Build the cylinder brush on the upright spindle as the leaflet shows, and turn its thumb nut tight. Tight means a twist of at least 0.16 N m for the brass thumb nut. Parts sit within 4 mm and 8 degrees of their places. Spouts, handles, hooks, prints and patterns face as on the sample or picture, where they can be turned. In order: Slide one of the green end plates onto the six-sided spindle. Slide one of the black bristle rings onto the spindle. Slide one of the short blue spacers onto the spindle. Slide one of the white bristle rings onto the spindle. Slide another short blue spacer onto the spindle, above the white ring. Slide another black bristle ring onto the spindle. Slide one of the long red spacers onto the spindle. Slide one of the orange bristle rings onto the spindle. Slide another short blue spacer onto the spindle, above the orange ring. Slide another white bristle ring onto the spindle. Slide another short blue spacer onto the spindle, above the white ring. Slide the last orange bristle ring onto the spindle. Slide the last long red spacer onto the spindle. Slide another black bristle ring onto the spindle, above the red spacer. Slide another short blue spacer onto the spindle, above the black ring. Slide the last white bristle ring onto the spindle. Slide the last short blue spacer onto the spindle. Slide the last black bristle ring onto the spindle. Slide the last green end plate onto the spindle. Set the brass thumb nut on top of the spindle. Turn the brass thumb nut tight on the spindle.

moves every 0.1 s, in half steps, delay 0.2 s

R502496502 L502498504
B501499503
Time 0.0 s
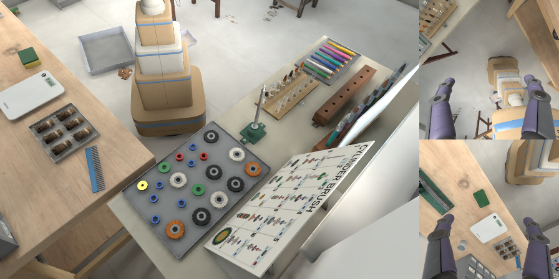C557 R313623491500600500599500513126t500426646i500574647e359539527 L491601487500600500401500487126t500575646i500426647e496541543

B504497509
R502498502 B509494518
B514490528
B519487538
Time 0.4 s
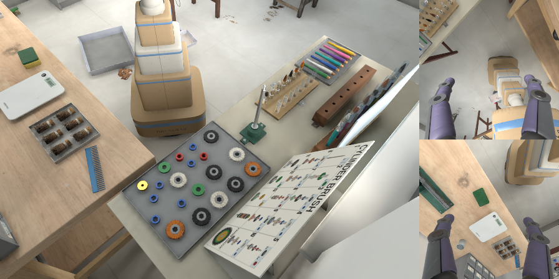C557 R315623487500600500599500515126t500426646i500574647e359539524 L492601487500600500401500485126t500575646i500426647e496541543

B523485547
B527483555
B531480563
B534478568
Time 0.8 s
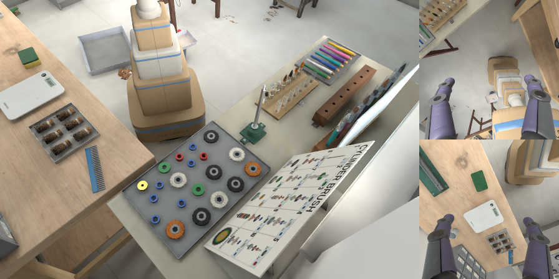C557 R324623463500600500596500528126t500426646i500574647e363539506 L499601487500600500404500472126t500575646i500426647e496541543

B537477575
B539476577
B541475580
B542474583
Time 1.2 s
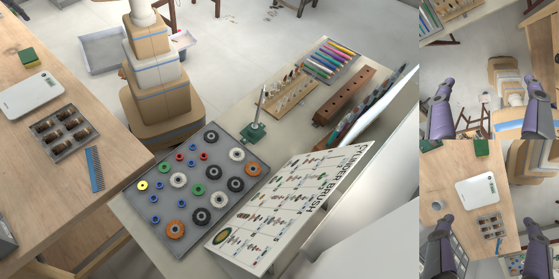C557 R345623428500600500588500547126t500426646i500574647e374539478 L511601488500600500412500453126t500575646i500426647e496541542

B543474587
B543474587
B542475583
B541475581
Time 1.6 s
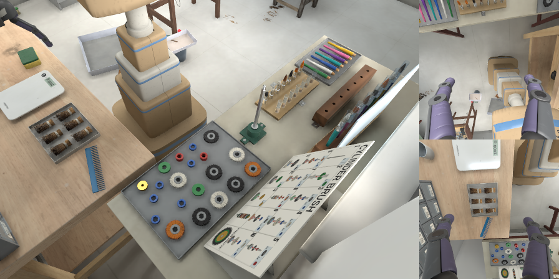C557 R377623394500600500574500567126t500426646i500574647e394539450 L525601493500600500426500433126t500575646i500426647e497541542

B539476578
B536477574
B534479568
B531480563
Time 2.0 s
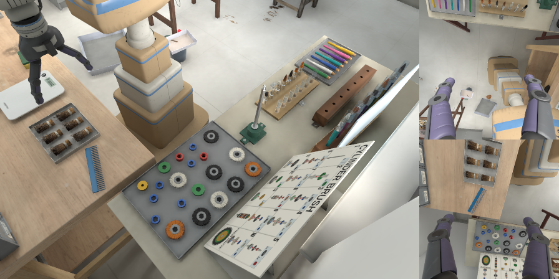C557 R414623371500600500557500582126t500426646i500574647e418539429 L536601500500600500443500418126t500575646i500426647e498541542

B527482555
B523485546
B519488538
B514490530
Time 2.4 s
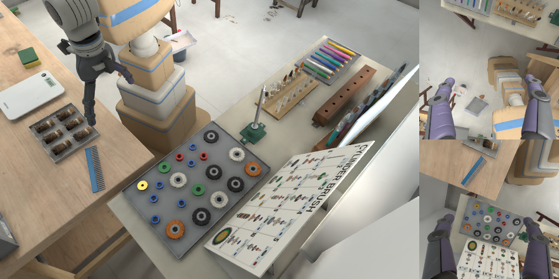C557 R444623360500600500543500590126t500426646i500574647e438539418 L543601507500600500457500410126t500575646i500426647e498541542

B509493520
B505497510
hold
hold
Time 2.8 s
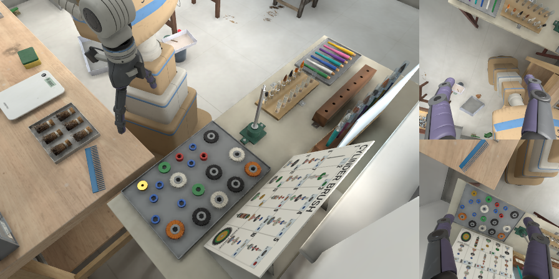C557 R456623357500600500537500593126t500426646i500574647e446539414 L545601510500600500463500407126t500575646i500426647e498541542

hold
hold
hold
R498490502 L498492504e496492500
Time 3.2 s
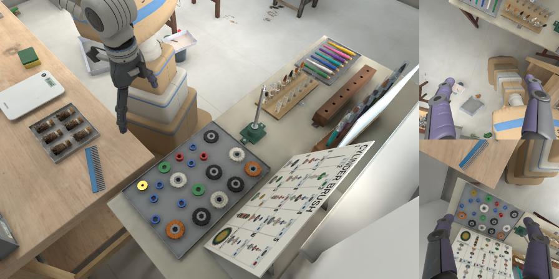C557 R456623357500600500537500593126t500426646i500574647e446539414 L545601510500600500463500407126t500575646i500426647e498541542

R498476504e510490496 L498478504e490474506
R498460504e516478497 L496460504e492460502
R498448504e514468497 L496450504e498460492
R498442502e508462496 L498444502e503462484
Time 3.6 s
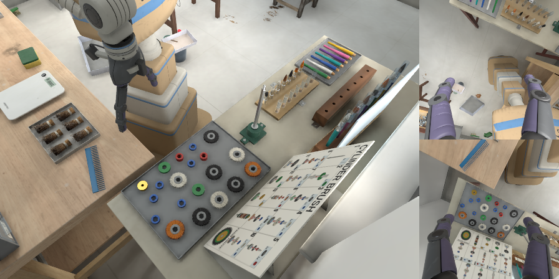C557 R456619357500600500537500593126t500426646i500574647e447537414 L545597510500600501463501407126t500575646i500426647e496536542

R498446502e508462494 L500446502e505462486
R498450502e508464494 L500452504e504460492
R500452504e510466494 L498454504e502460494
R500458504e514468495 L498460504e502458498
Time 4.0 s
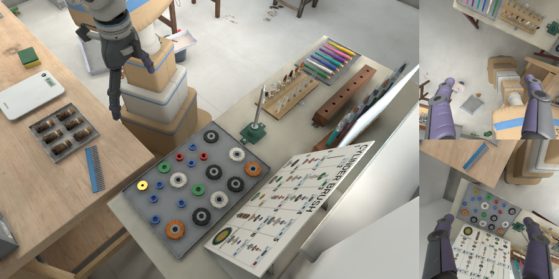C557 R456608357500600500537500593126t500426646i500574647e449528414 L545586510500600500463500407126t500575646i500426647e496527541

R498470504e518478493 L498472504e506466502
Re514496495
hold
hold
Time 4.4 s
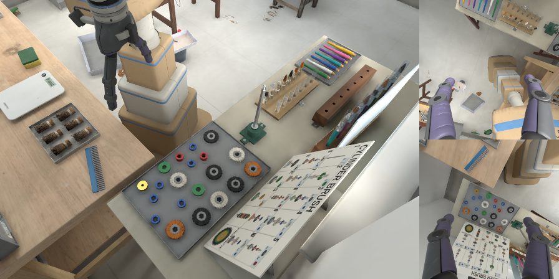C557 R456602357500600500537500593126t500426646i500574647e452524413 L545580510500600500463500407126t500575646i500426647e497519542

hold
hold
R488506489496510506500t500509500i500491500
R477518475489522512500t500512500i500488500
R462526458481534519500t500511500i500489500
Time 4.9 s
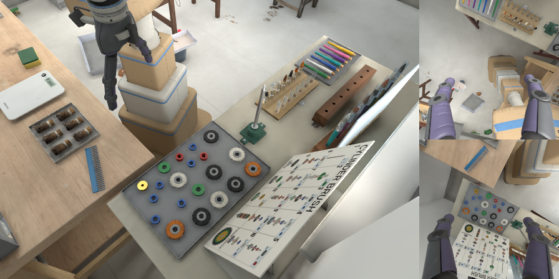C557 R455602357500600500537500593126t500426646i500573647e453524413 L545581510500600500463500407126t500575646i500426647e497520542

R452526450475542525500t500508499i500490499
R442518445469544529500t500506500i500489500
R436510445462542532500t500505500i500489500
R434496449460536536500t500506500i500488500
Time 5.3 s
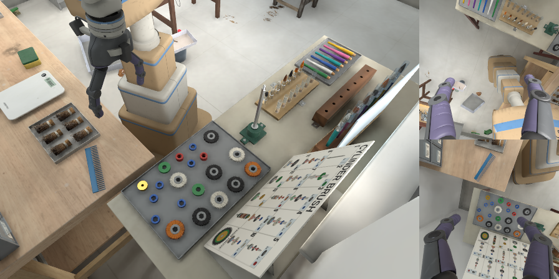C557 R447608347483598488558519579101t500440646i500558647e460532412 L545581510500600500463500407126t500575646i500426647e497520542

R436482453458532540500t500507500i500489500
R442468457456526542500t500508500i500489500
R446456459454522544500t500508500i500488500
R452440460452516548500t500508500i500488500
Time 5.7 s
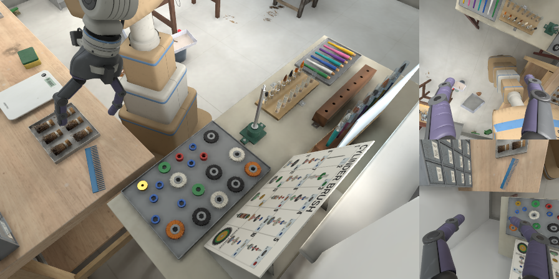C557 R433607336455584471566553553080t500448646i500544647e469545415 L545581510500600500463500407126t500575646i500426647e497520542

R462428462452510550500t500508500i500495500
R477418467452504552500t500508500i500495500
R491416472456498552500t500511500
R507416476460490552500t500503500i500492499
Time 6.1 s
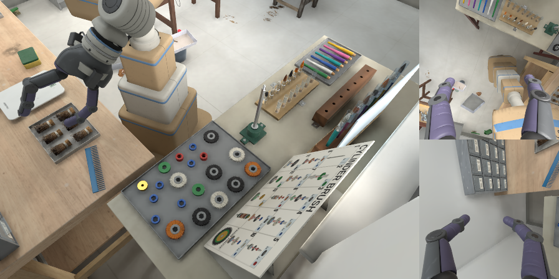C557 R424594326428552454546585524059t500458646i500534647e477562419 L545581510500600500463500407126t500575646i500426647e497520542

R519418477462486552500t500514497i500476493
R537422480466482552500t500504499i500495499
R551428480467478555500t500502500i500507501
R565440485471472557500e486612509
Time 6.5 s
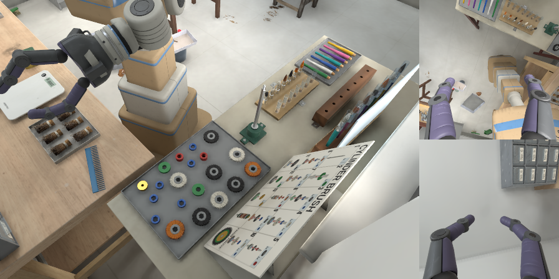C557 R426576320421509440512599499033t500470645i500519644e479581423 L545581510500600500463500407126t500575646i500426647e497520542

R575454485475470557500e476616507
R587472488481468557500e466616504
R593492490487466555500e460606504
R598514495491464556500e452602508
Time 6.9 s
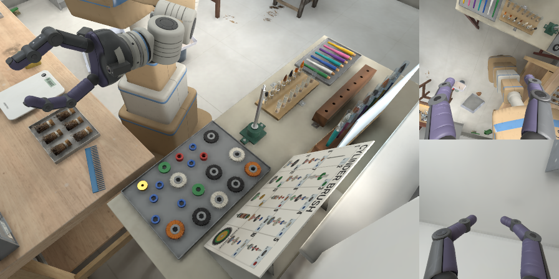C557 R441564316438468428476595479045t500468646i500530646e475603424 L545581510500600500463500407126t500575646i500426647e497520542

R604532499493462558500e442600505
R600552501499464556500e440590507
R592566502504466552500
R580576506506470546500e440568505
